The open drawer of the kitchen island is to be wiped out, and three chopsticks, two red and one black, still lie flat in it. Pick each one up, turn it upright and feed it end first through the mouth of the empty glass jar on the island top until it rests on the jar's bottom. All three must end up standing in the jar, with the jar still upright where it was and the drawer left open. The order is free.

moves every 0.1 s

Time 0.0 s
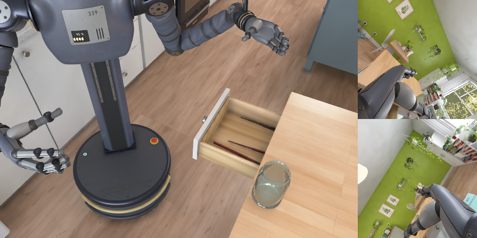C549 R434624347595484528528497404096t515488623i521606624m504606625r487607622l472604602e343683408 L559639445473491404404500527096t515512623i521394624m504394625r487393622l472396602e493697523

hold
Lm500502500
Li498500500m500519499r500511501l500502501
Li496500500m500544485r500542494l502524507
Li495500500m502555462r502564467l506554496
Lm502542456r503552448l507561468
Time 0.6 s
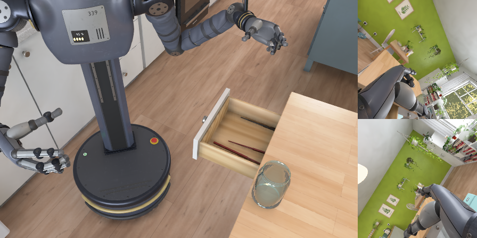C549 R434624347595484528528497404096t515488623i521606624m504606625r487607622l472604602e343683408 L559639445473491404404500527076t515512623i517395624m505447600r488449603l476436606e493697523

Li498500500m502518468r502524456l504538454
Ll502512463
Lm500501494r500500495l500500483
Lt500499500i500501500m500500496r500499495l501500494
L500503499501502498500t500491501i500509501
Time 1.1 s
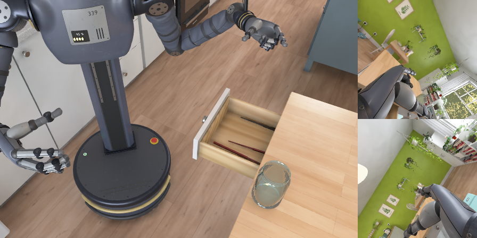C549 R434624347595484528528497404096t515488623i521606624m504606625r487607622l472604602e343683408 L559639445473491404404500527071t515512623i516395624m506456576r490460569l478461560e493697523

L500507496503505494500t500487501i500512501
L500512493505508488500t500486499i499515495r500500499
L500516491507512483500t500488493i500514489
L500521489509515480500t500487486i501514483
L499523488510516478500t500489485i501511488
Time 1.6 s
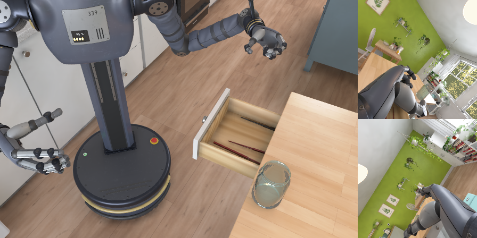C549 R434624347595484528528497404096t515488623i521606624m504606625r487607622l472604602e343683408 L558649440454513412415522548035t516489615i516421611m506456575r490460566l479461559e499696521

L498526486510516477500t501488489i501510494
L498529485510516477500t501489495
L498531483510517477500t501493497i501505498m500500498r500500499l500500499
L497533482510517477500t500497499i500504499m500500499r500500499l500499500
L497534482510516477500i500503500r501500500l500500501
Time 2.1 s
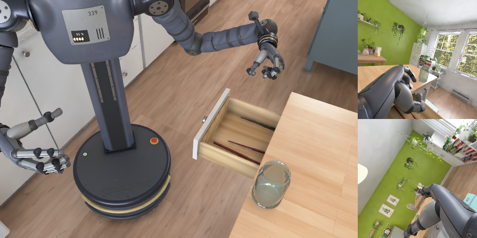C549 R434624347595484528528497404096t515488623i521606624m504606625r487607622l472604602e343683408 L556665433443546432445540573019t517477606i517430607m506456573r490460566l479461559e512693518

L496535482510516476500r500500501l500500501
L496535481510516476500t501498500
L496535481510516477500t501492498i501509497m500500499r500500498l500500498
L496535482511516477500t501498500i500501500m500500501r500500499l501500500
L496535482510516477500i500498500
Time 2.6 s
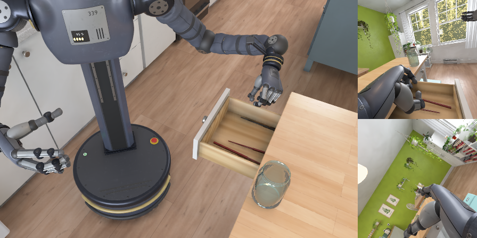C549 R434624347595484528528497404096t515488623i521606624m504606625r487607622l472604602e343683408 L555688423457582464494538592012t517473606i518435607m506456574r490460565l479461559e523688514

L496533483510517477500r500500501l500500501
L496532484510517477500
L497530485509516477500
L497527486509514479500
L498523489507512483500
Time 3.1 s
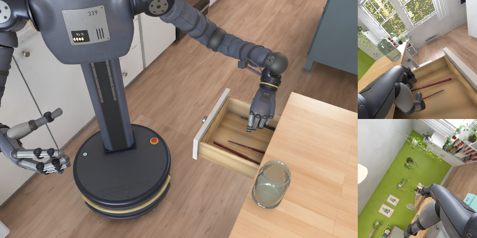C549 R434624347595484528528497404096t515488623i521606624m504606625r487607622l472604602e343683408 L554705416488599489534515593016t517475606i517431607m506456574r490460566l478461560e533682509

L498520492505509487500
L498513495503505492500
L499505498
hold
hold
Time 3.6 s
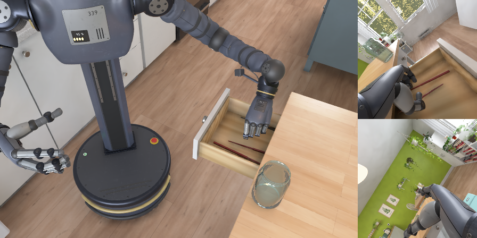C549 R434624347595484528528497404096t515488623i521606624m504606625r487607622l472604602e343683408 L554710414497600493541508591016t517475606i517431607m506456574r490460566l478461560e535680507

L499501500t500499500
L499512499t500495500i500505500
L499523499500499500500
L499531498
L500533498500499500500t500498500i500505500
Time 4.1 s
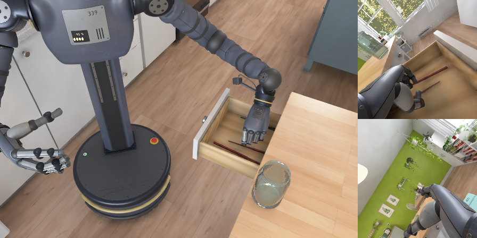C549 R434624347595484528528497404096t515488623i521606624m504606625r487607622l472604602e343683408 L553721414496600493540508591009t517470607i518435608m506456574r490460566l478461560e532683507

L500528499i501505500
L500521500t500498500i501505500
L499514500t500497500i501505500
L500508500t500497500i500505500
L500503500t500497500i500505500
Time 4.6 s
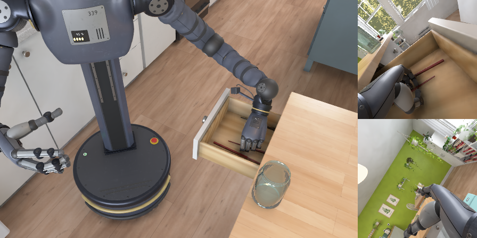C549 R434624347595484528528497404096t515488623i521606624m504606625r487607622l472604602e343683408 L553729413496600493540508591003t517467607i519442608m506456574r490460566l478461560e529686506

L500501500t500497500i500505500
Lt500497500i501505500
Lt500497500
Lt500497500
Lt500501499i500501499
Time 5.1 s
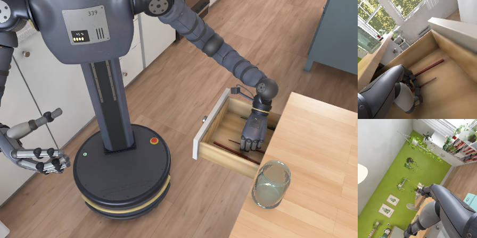C549 R434624347595484528528497404096t515488623i521606624m504606625r487607622l472604602e343683408 L553730413497600493540508591000t517463607i519447608m506456574r490460566l478461560e529686506

Lt500499499i500503498m500500499r500500499l500500499
Lt501498498i501504497m500500497r500500497l501500497
hold
Lt501496498i501504498m500500497r500500497
L500499500i500505498m500500497r500500497l500500497
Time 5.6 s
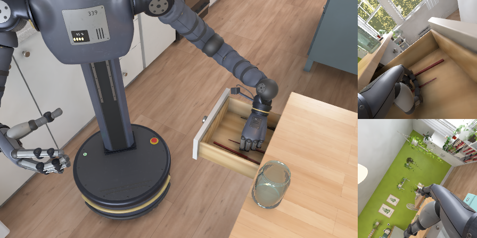C549 R434624347595484528528497404096t515488623i521606624m504606625r487607622l472604602e343683408 L553730413496600493540508591000t518463605i520448608m506456571r490460563l479461557e529686506

L501494500502500504500t500495498m500500497
L500486500504499509500i501506497m500500497r500500497
L490476501507498514500t500494497i501506496m500500497r500500497l501499498
L480468502509497519500m500500497l501499498
L477462500510496522500
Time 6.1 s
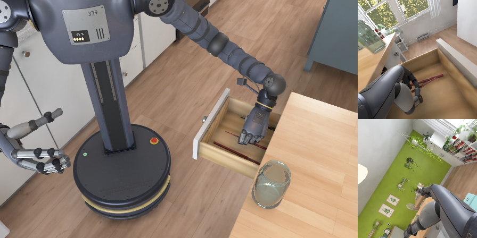C549 R434624347595484528528497404096t515488623i521606624m504606625r487607622l472604602e343683408 L547718414473596504535506594000t517463606i519449608m506456566r491460559l479460553e533683503

L480458496511494524500m500500497r499499498l500499498
L484456491510491524500
L487454487508488524500
L489451483507486523500t501494498m500499499r500499499l500499499
L492450480506485522500
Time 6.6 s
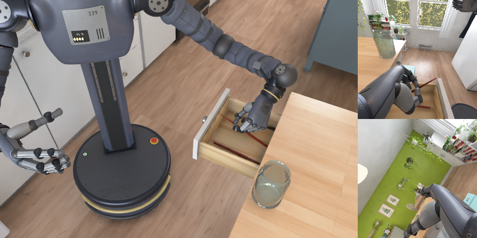C549 R434624347595484528528497404096t515488623i521606624m504606625r487607622l472604602e343683408 L538695409436577509516502599000t517463606i519449608m506456564r490459557l479459551e538680495

L496449477504483521500
L499448474502481520500r500498499
L502447471500479518500
L505447469499478517500
L508447467498478516500
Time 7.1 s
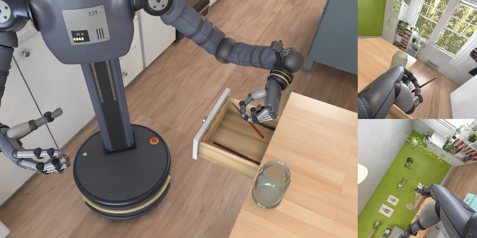C549 R434624347595484528528497404096t515488623i521606624m504606625r487607622l472604602e343683408 L538662391414547480476498597000t518463606i519449608m506455563r490457556l478458551e540679487

L510448465497477514500
L512451464497476512500
L513453463496475512500
L514457463495474510500
L513461464494474509500e500496477
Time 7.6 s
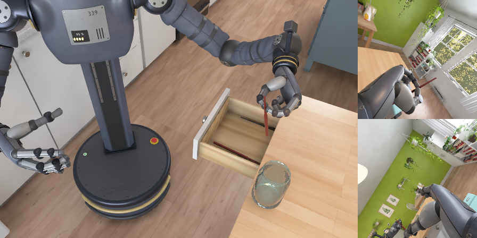C549 R434624347595484528528497404096t515488623i521606624m504606625r487607622l472604602e343683408 L545635370425526439436495577000t518463606i519449608m506455563r490457556l478458551e542674477

L513466465494474508500e496498474
L512472465494473506500e493500470
L511479467494474504500
L509485470494476504500
L507492475496481503500
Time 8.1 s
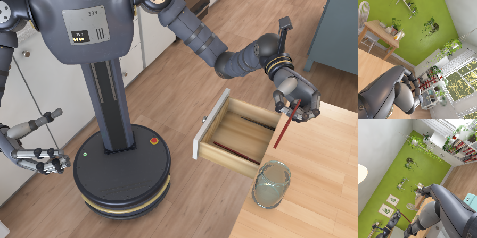C549 R434624347595484528528497404096t515488623i521606624m504606625r487607622l472604602e343683408 L552622351457510410410493542000t518463606i519449608m506455563r490457556l478458551e538674460

L506497480498487501500
L504500489499493500500
L501501497
L500501500
hold
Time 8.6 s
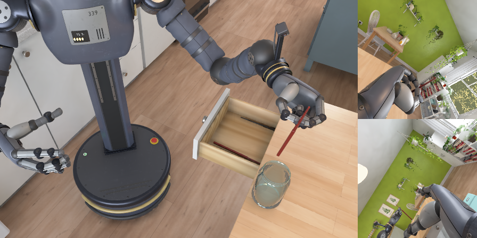C549 R434624347595484528528497404096t515488623i521606624m504606625r487607622l472604602e343683408 L554622347465509407406494534000t518463606i519449608m506455563r490457556l478458551e533675454

L499500500499500500500
L499501500495500499500
L500502500492500498500
L501508501494500498500
L501514502
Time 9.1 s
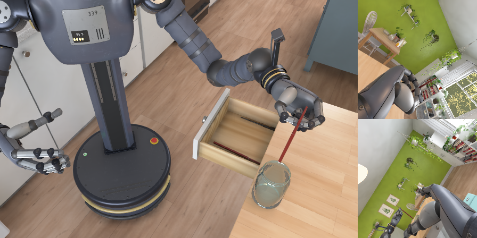C549 R434624347595484528528497404096t515488623i521606624m504606625r487607622l472604602e343683408 L554624347465502406406499535000t518463606i519449608m506455563r490457556l478458551e531679455

L501526503i501507495
L501536504
L502544505
L502547506e491516525
L502545506
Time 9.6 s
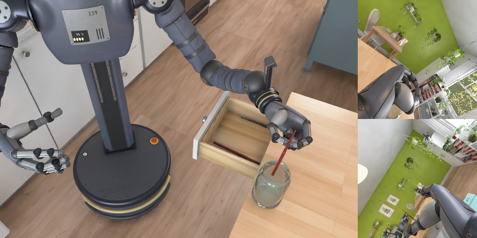C549 R434624347595484528528497404096t515488623i521606624m504606625r487607622l472604602e343683408 L555645350465502406406499535000t518463606i519449608m506455563r490457556l478458551e526688466

L502540505
L501531504
L500521503
L501512502
L501507501
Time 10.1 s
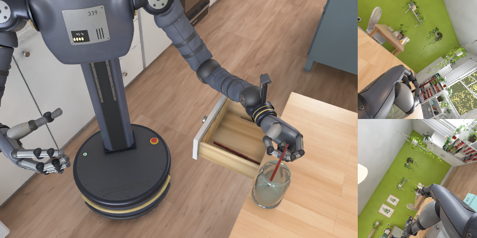C549 R434624347595484528528497404096t515488623i521606624m504606625r487607622l472604602e343683408 L555658351465502406406499534000t518463606i519449608m506455563r490457556l478458551e523692473

L500503500
hold
hold
hold
hold
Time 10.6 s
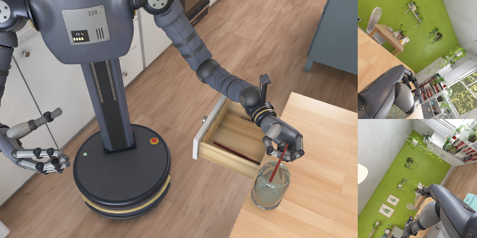C549 R434624347595484528528497404096t515488623i521606624m504606625r487607622l472604602e343683408 L555658351465502406406499534000t518463606i519449608m506455563r490457556l478458551e523692473

hold
hold
hold
hold
L501502500t499495498
L501501502t500498499i501503498
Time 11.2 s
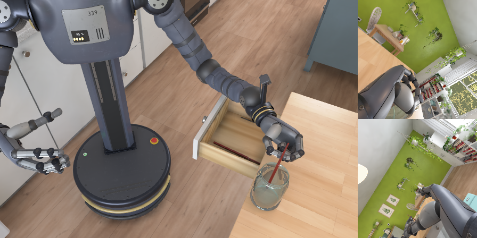C549 R434624347595484528528497404096t515488623i521606624m504606625r487607622l472604602e343683408 L555658351465502406406499535000t518463606i519449608m506455563r490457556l478458551e523692473

L501500504t500501500i500499500
L502499506t500502500i500498500
L504495509t500503500i499497500
L505492513t500506500i499492500m500500502r500501501l500501501
L506489517501503496500t499512501i498484499r500501502
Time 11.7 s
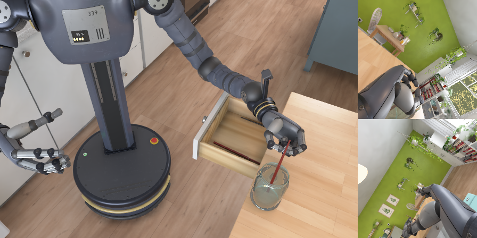C549 R434624347595484528528497404096t515488623i521606624m504606625r487607622l472604602e343683408 L557656355466502406406499534002t518467606i519445608m506455563r490457556l478459551e525691477

L507488520503505491500t499509501m500501507r500502506l500502505
L506492522504509486500t499504500i499492500m500500506r500501504
L503497522505511482500m500500506r500501507
L501502519506511482500m500501505l501501503
L499504516505510485500r500501504l501501503
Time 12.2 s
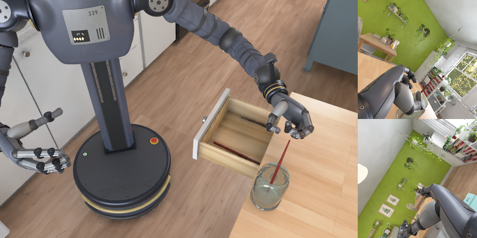C549 R434624347595484528528497404096t515488623i521606624m504606625r487607622l472604602e343683408 L559654367454520413415519549016t517474606i517432608m506456572r490459564l478461556e546669497

L498506514505509486500
L498506513504508487500m500500501r500500501
L498507512503507488500l500499501
L497507511503506489500e509451503
L496507510503506490500e505467501
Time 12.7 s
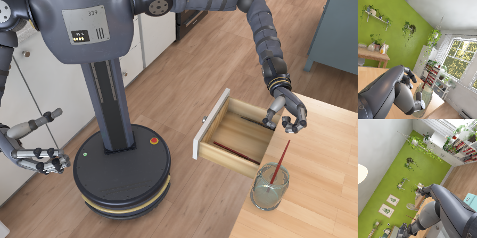C549 R434624347595484528528497404096t515488623i521606624m504606625r487607622l472604602e343683408 L558658374450536422428533561015t517474606i517432608m506457574r490460566l479461559e557635504

L495508510503507490500e502482503
L494512512504509488500
L494514515505509486500
L493518517506509484500
L491521520506511481500
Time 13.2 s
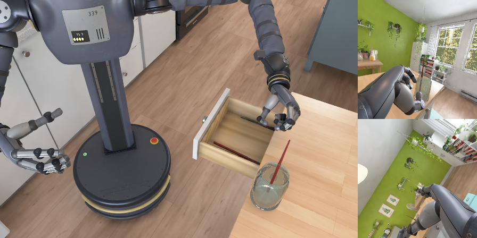C549 R434624347595484528528497404096t515488623i521606624m504606625r487607622l472604602e343683408 L554666382450555434450544575015t517474606i517432608m506457574r490460566l479461559e557630507

L488526523507514478500
L487530523507515476500
L486531523507514476500e495508512
L486532522507514476500e496508510
L486532521507515476500e497506507
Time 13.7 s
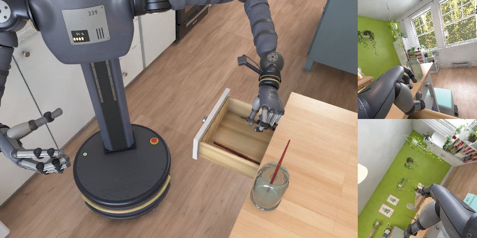C549 R434624347595484528528497404096t515488623i521606624m504606625r487607622l472604602e343683408 L548682395465581454491547588015t517474606i517432608m506457574r490460566l479461559e555632513

L485532520508515476500e498505503
L486531518508515476500e498505504
L487530516507515476500e500501499
L488529515507514477500e501500496
L489527513507514477500e502499494
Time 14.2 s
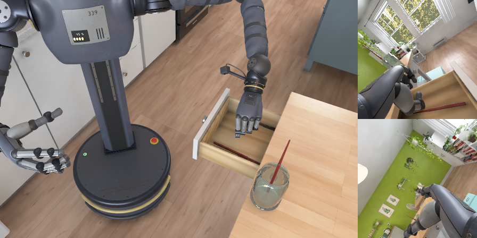C549 R434624347595484528528497404096t515488623i521606624m504606625r487607622l472604602e343683408 L542700405495596472534528590015t517474606i517432608m506457574r490460566l479461559e555634514

L491525510506513479500e502501494
L494522508505510484500e502501494
L497518506503507489500e502500493
L498510503502503494500
L499503501
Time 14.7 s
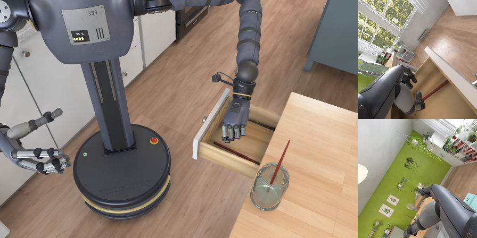C549 R434624347595484528528497404096t515488623i521606624m504606625r487607622l472604602e343683408 L540711409516596478553510584015t517474606i517432608m506457574r490460566l479461559e556634511

hold
hold
L499512500499500499500t500496500i500504500
L497523501499500498500t501495500i501505500e504495487
L497522501499500498500i501505500e504494485
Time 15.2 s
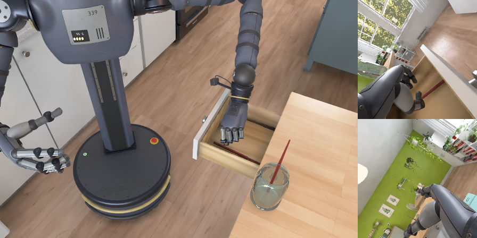C549 R434624347595484528528497404096t515488623i521606624m504606625r487607622l472604602e343683408 L539716410518596478553510584011t517471606i517435608m506457574r490460566l479461559e557632508

L499514501499500498500t500498500i501505500e502497490
L500512503t500499500i501505500e498510502
L498513502499500499500t499499500i500505500
L497513500t500497500i500505500
L498515500t500496500i500505500e492529509
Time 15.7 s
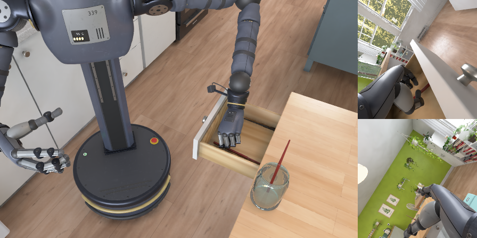C549 R434624347595484528528497404096t515488623i521606624m504606625r487607622l472604602e343683408 L539723410520595476553510584004t517468606i518442608m506457574r490460566l479461559e556639508

L499517500500500499500t500496500i501505500e491529509
L499515500t500497500i501505500
L499509500t500497500i501504500
Lt500501500i500501500
L500503501t501499498i500503498m500500499
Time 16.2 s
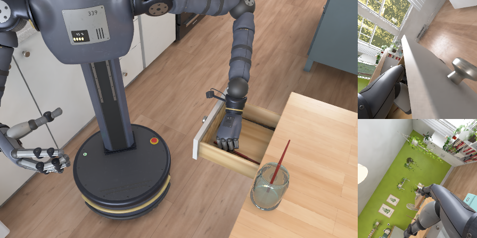C549 R434624347595484528528497404096t515488623i521606624m504606625r487607622l472604602e343683408 L538729410521595476553510584000t517465607i519447609m506457574r490460566l479461559e553648510

L500503501500500500500t501496497i501505497m500500497r500500497l500500498
Lt501495497i501505497
L500502501t501494498i501506497m500500497r500500497l501500497
Lm500500497r500500497
Lm500500497r500500497l501499498
Lm500500497r500500497l500500498
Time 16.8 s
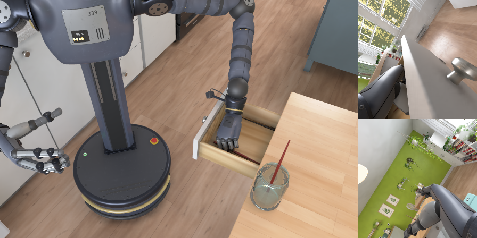C549 R434624347595484528528497404096t515488623i521606624m504606625r487607622l472604602e343683408 L538729410521595475553510584000t517465606i519447608m506457569r490460561l479460555e553648510

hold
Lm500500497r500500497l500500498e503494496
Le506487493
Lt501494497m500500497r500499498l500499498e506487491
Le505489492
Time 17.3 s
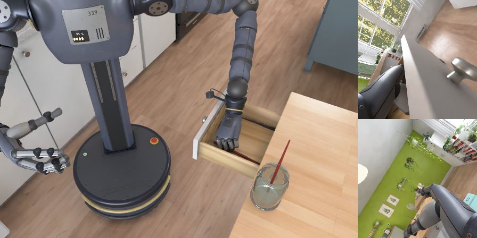C549 R434624347595484528528497404096t515488623i521606624m504606625r487607622l472604602e343683408 L538729410521595476553510584000t517465606i519447608m507457565r491460558l479460553e555644507

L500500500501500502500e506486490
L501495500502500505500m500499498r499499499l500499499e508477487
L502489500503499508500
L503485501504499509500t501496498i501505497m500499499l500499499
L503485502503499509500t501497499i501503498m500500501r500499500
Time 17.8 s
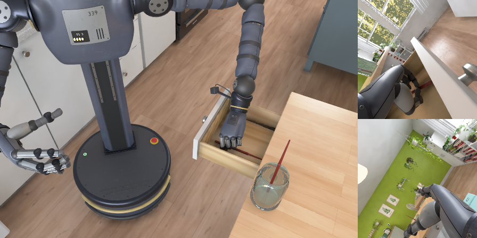C549 R434624347595484528528497404096t515488623i521606624m504606625r487607622l472604602e343683408 L538725410512597480552511585000t517465606i519447608m507455563r490458557l478458551e558634502

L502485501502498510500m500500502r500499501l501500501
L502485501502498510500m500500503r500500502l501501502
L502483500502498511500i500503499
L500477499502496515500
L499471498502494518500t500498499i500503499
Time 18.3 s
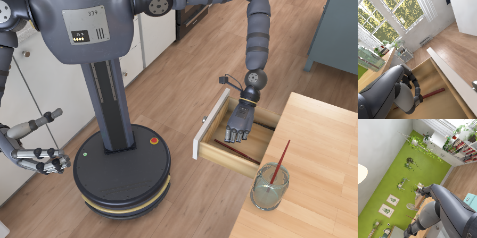C549 R434624347595484528528497404096t515488623i521606624m504606625r487607622l472604602e343683408 L538714411488598485543519588000t518463605i520450607m507455566r490458559l479459553e559625501

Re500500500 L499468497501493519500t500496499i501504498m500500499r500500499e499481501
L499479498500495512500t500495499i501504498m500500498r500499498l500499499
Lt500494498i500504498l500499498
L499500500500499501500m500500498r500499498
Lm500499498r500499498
